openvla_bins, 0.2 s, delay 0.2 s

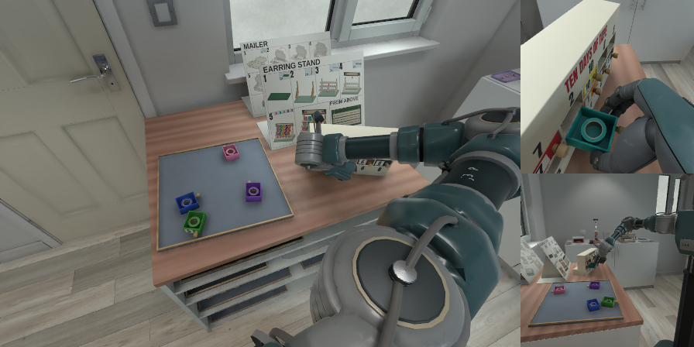R 235 -21 732, 6 21 98, 99 7 -7, 46, tips 12 15 124, 23 76 125, 6 76 125, -10 42 56, -22 42 51. Base. Head -50 48. Camera 1421, 0 -67 -74

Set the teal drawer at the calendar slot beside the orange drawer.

128 128 128 128 128 128 154 129 125 128 128 132 128 128 132 128 128 127 130 128 128 128 128 128 128 128 128
